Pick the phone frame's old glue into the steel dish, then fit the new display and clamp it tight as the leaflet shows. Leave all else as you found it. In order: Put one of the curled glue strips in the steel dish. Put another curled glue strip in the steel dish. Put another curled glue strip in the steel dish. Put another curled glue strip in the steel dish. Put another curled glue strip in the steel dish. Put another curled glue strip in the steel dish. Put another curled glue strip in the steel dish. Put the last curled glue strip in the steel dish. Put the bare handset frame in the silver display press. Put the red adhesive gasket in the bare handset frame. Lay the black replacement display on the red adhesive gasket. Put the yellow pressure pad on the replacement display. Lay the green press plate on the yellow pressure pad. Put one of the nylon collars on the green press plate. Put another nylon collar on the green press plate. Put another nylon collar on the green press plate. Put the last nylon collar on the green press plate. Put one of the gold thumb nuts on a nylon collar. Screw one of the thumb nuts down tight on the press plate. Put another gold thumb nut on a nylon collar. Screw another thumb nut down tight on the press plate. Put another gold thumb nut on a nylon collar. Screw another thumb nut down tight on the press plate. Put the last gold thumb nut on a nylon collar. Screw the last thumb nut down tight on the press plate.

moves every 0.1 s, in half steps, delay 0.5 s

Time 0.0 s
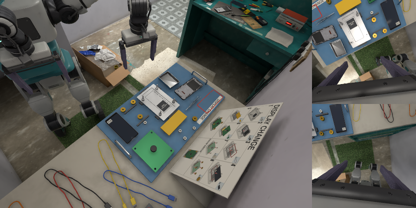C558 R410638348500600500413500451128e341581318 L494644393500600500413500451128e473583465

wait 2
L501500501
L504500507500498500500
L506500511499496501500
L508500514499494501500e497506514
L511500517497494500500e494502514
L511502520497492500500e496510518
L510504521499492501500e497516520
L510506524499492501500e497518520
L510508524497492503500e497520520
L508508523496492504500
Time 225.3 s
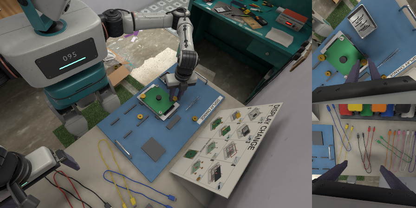C558 R441638262500600500425500434128e369593263 L540672363500600500597500523031e539613437

L506470497500486500500
L513480490500470500500e502486490
L524494479500440500500
L534504472500414500500
L540516467500398500500
L546522464500390500500
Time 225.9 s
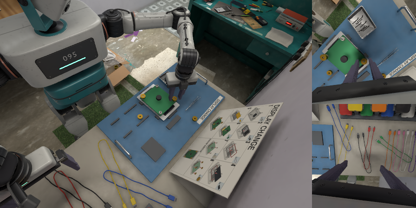C558 R441639262500600500425500434128e369593263 L540669363500600500597500523038e539612437

L547524462500386500500e505502462
L546522461500384500500e505502459
L546522464500384500500e503504455
L546524464499386499500e502504459
L543522467500392497500
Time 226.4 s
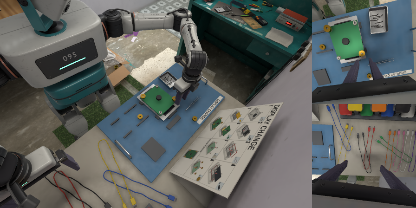C558 R441638262500600500425500434128e369593263 L547668357500600500564500576038e540611431

L537520469501404499500
L527516476500430500500
L517510486499458499500
L509504494499480499500
hold
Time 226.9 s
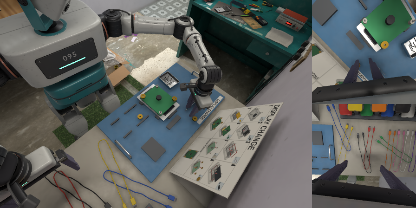C558 R441639262500600500425500434128e369593263 L560675347499600500462500592038e541612419

hold
hold
L499506501
L499514501501500499500
L500516500
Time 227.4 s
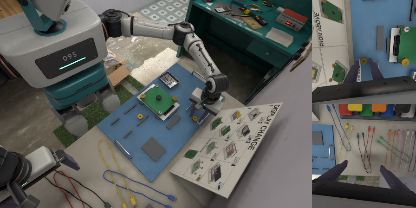C558 R441638262500600500425500434128e369593263 L567678341499600500418500557038e541614412

L500512500
L501508501
L501506501
L500504500
hold
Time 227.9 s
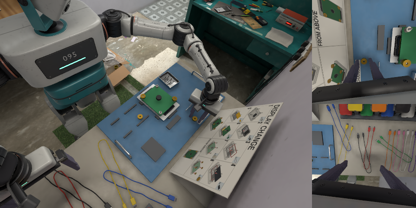C558 R441638262500600500425500434128e369593263 L566680341500600500417500556038e541614412

L500500500500500500477
hold
hold
hold
hold
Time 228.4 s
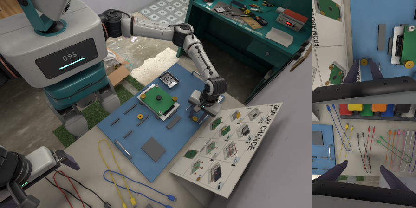C558 R441639262500600500425500434128e369593263 L566682341500600500417500556038e541615412

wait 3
L497496500500496500500
L492490500500486500500
L479484501500456500500e501490507
L465480501500424500500e501486513
L452476502499402501500e501490516
L446476502500390503500e500494514
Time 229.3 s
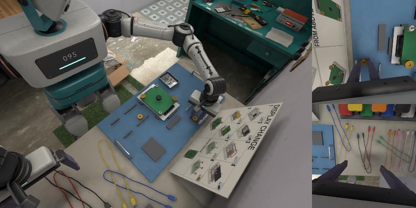C558 R441639262500600500425500434128e369593263 L567682341500600500417500557025e541615412

L446476502500386503500e500492511
L445476504501384501500e500492511
L445478504501384501500e500492506
L445478501500384503500e500494506
L445476504500384503500e500492503
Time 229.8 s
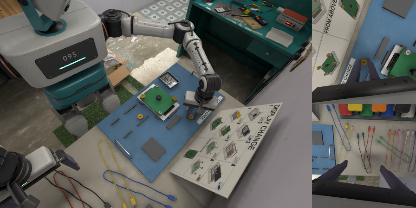C558 R441639262500600500425500434128e369593263 L559678342501600500400501507025e541613415

L445476504501384501500e500490503
L446478502500384500500e500490500
L446482502500384500500e500490500
L446490502500386503500e499490493
L448498501500392503500
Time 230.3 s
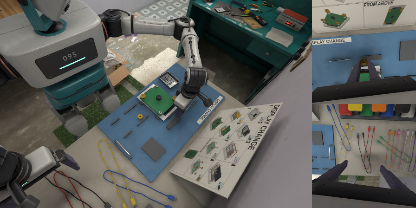C558 R441638262500600500425500434128e369593263 L544671342500600500447500415025e541611417

L459508501500414503500
L473514501500442500500
L487512501500472500500
hold
hold
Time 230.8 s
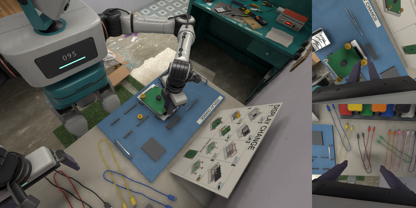C558 R441639262500600500425500434128e369593263 L529666343500600500551500414025e541608417

hold
L500500500500498500500
hold
hold
L500508500
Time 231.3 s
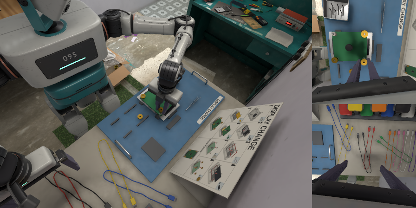C558 R441638262500600500425500434128e369593263 L523668343500600500584500446025e541609416

L500516500500502500500
L500514500
L500508500
L500504500
hold
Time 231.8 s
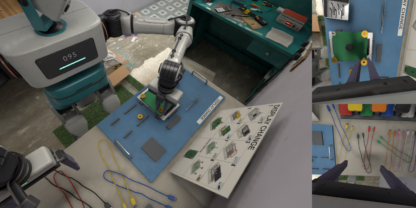C558 R441639262500600500425500434128e369593263 L523669343500600500585500447025e541609416

hold
L500504500500550500500
L500504500500600500500e500502500
L500504500500616500500
L500504500499618499500
L500504500499618499500e500500503
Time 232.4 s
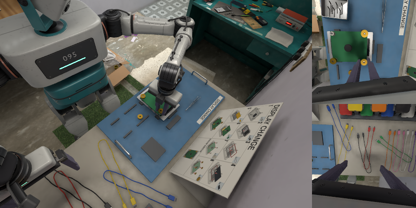C558 R441638262500600500425500434128e369593263 L523671343500600500584500446025e541610416

L500504500500618500500
L500504500500620500500
L500504500500620500500
Re500502500 L500504500500620500500e500500500
L500504500500620500500
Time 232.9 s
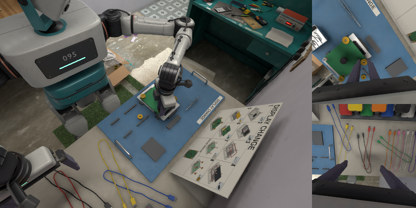C558 R441638262500600500425500434128e369593263 L523671343500600500519500402025e541611416

L500504500500618500500
L500504500499618499500
L500504500499620499500e499498499
L500504500500620500500
L500504500501618499500
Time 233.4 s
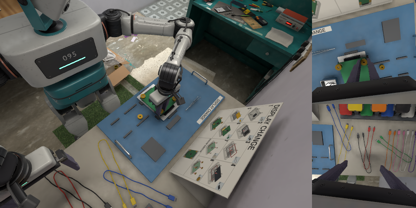C558 R441639262500600500425500434128e369593263 L523671343500600500420500440025e541611416

L500504500500618497500
L500504500500620500500e500500503
L500502500500620500500
L500502500500620500500
L500502500500618500500
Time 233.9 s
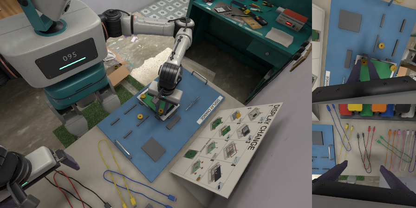C558 R441639262500600500425500434128e369593263 L523671343500600500411500546025e541611416

L500502500500618500500e500498503
L500504500500618500500
L500504500500618500500
L500504500500618500500
L500502500500618500500e501502501
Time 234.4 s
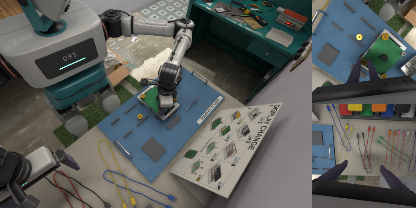C558 R441639262500600500425500434128e369593263 L523671343500600500503500600025e541612416

L500504500500610500510
L500504500500568500506
L500502500500524500500
hold
L500502500500500500500
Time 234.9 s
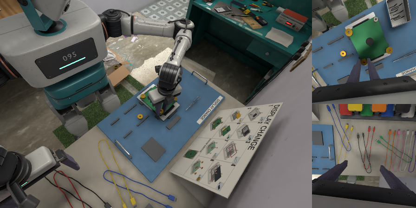C558 R441638262500600500425500434128e369593263 L523671343500600500591500541025e541613415

hold
L500500500
hold
hold
L500500500500450500500
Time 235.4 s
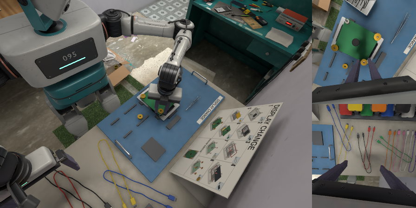C558 R441639262500600500425500434128e369593263 L523672343500600500599500489031e541613415

L500500500500400500500e501494501
L500500500500384500500
L500500500500382500500
L500500500500382500500
L500500500500382500500e501496501
L500500500500382500500
L500500500500382500500
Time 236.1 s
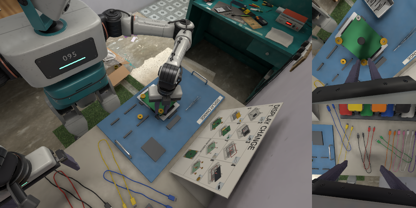C558 R441638262500600500425500434128e369593263 L523672343500600500597500525031e541613416

Re501500501 L500500500500382500500e500496500
L500500500500382500500
L500500500500382500500
L500500500500382500500e500498500
L500500500500382500500
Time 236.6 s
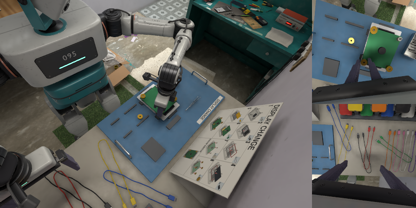C558 R441638262500600500425500434128e369592263 L523672343500600500519500598031e541612416

L500500500500382500500
Re500502500 L499500501500382503500e500494500
L500500500499382501500
L500500500500382500500
L500500500500382500500
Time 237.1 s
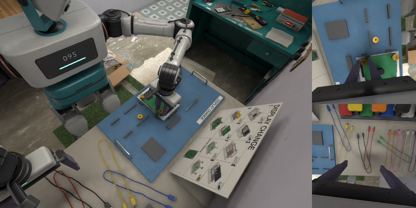C558 R441638262500600500425500434128e369592264 L523672343500600500420500560031e541612416

L500500500500382500500e500496500
L500500500500382500500
L500500500499382501500
Re500502500 L500500500499382501500e500496503
L500500500500382500500
